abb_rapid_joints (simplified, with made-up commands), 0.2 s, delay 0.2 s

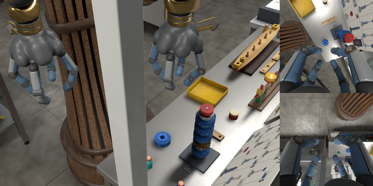R joints 71 54 -98 118 54 -99 -22, 548 -298 303, 0 0 -100, 38 92 0, 76, tips 0 -48 179, 47 0 179, 0 47 179, -47 0 179. L joints -42 27 32 93 -15 -116 -132, 658 42 286, 0 0 -100, 75 66 0, 48, tips 0 34 179, 33 0 179, 0 -33 179, -33 0 179. Torso joints 653. Base. Camera 1234 -329 832, -68 30 -66, 43 90 -3
T_ROB_R: MoveAbsJ [71.4,54.2,-98.4,117.6,54.4,-99.4,-21.7], v10, fine, tool0;
T_ROB_R: g_MoveTo 75.6;
T_ROB_R: Set_thumb [0.0,-47.8,178.8];
T_ROB_R: Set_index [47.4,0.0,178.7];
T_ROB_R: Set_middle [0.0,47.4,178.7];
T_ROB_R: Set_ring [-47.4,0.0,178.7];
T_ROB_L: MoveAbsJ [-42.1,27.0,31.8,93.1,-15.2,-115.5,-132.1], v10, fine, tool0;
T_ROB_L: g_MoveTo 47.6;
T_ROB_L: Set_thumb [0.0,34.0,178.6];
T_ROB_L: Set_index [33.2,0.0,178.7];
T_ROB_L: Set_middle [0.0,-33.2,178.7];
T_ROB_L: Set_ring [-33.2,0.0,178.6];
Set_torso [652.5];
Set_base [0.0,0.0,0.0];

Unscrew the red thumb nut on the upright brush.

T_ROB_R: MoveAbsJ [70.6,54.1,-98.1,116.9,54.5,-99.4,-21.7], v200, fine, tool0;
T_ROB_R: g_MoveTo 75.7;
T_ROB_R: Set_thumb [0.0,-47.7,178.9];
T_ROB_R: Set_index [48.1,0.0,179.3];
T_ROB_R: Set_middle [0.0,48.1,179.3];
T_ROB_R: Set_ring [-48.1,0.0,179.3];
T_ROB_L: MoveAbsJ [-41.7,27.3,31.9,92.2,-15.3,-115.2,-132.3], v200, fine, tool0;
T_ROB_L: g_MoveTo 47.8;
T_ROB_L: Set_thumb [0.0,33.9,178.6];
T_ROB_L: Set_index [33.5,0.0,178.8];
T_ROB_L: Set_middle [0.0,-33.5,178.8];
T_ROB_L: Set_ring [-33.5,0.0,178.8];
Set_base [45.5,22.7,-0.1];
